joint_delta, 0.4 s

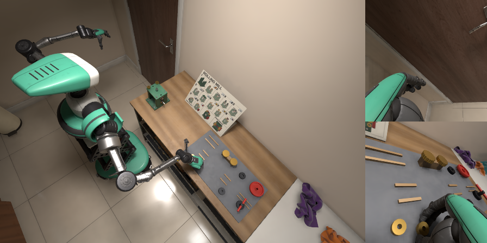R joints 124 112 -132 101 48 -52 52, 362 -625 23, 0 0 -100, 70 -72 0, 21, tips 15 28 125, 24 64 126, 7 63 126, -10 40 66, -21 40 59. L joints 77 116 -62 131 65 -63 55, 384 485 258, 18 11 -98, -85 -48 -21, 96, tips 15 12 123, 21 -106 124, 4 -106 125, -13 -107 122, -28 -104 102. Torso joints 308. Base. Camera 41 -734 1187, 35 31 -88, 76 -64 7

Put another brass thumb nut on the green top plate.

R500500499500500501501483t501515496i499495498m499493496r500500497l500500497 B500500500
